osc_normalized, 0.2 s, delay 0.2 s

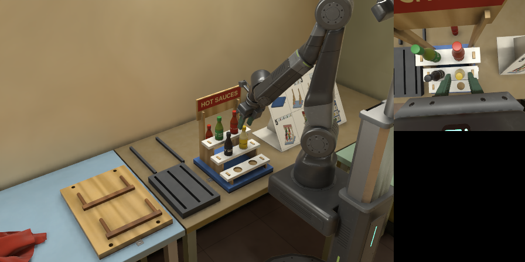R 361 82 1034, 35 1 -94, 3 -100 0, 40. Base. Camera -660 985 1844, 71 -47 -53, -56 -83 -3

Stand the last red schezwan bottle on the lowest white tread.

[0.128, 0.012, 0.262, 0.000, 0.000, 0.000, 0.27, 0.000, 0.000, 0.000]
